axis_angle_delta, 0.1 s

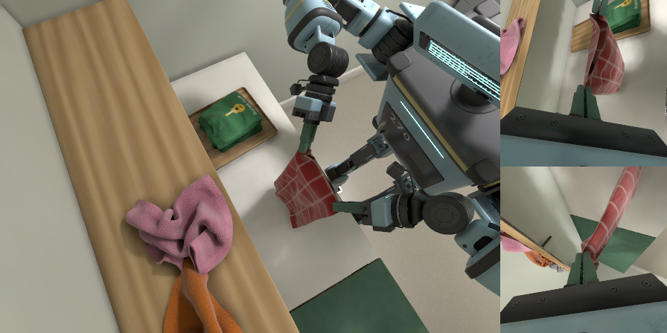R 425 -84 406, 51 62 -59, -76 0 -65, 2. L 422 81 404, 56 -48 -68, -77 0 -64, 2. Base. Camera 670 116 1044, -15 -31 -94, -91 42 0

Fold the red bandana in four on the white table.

right position: -1.0 0.0 -0.2; rotation: 0.00 1.00 0.07 3.6; gripper: 0.0
left position: -1.1 0.0 -0.2; rotation: -0.01 1.00 0.01 3.5; gripper: 0.0
base: 0.0 0.0 0.0
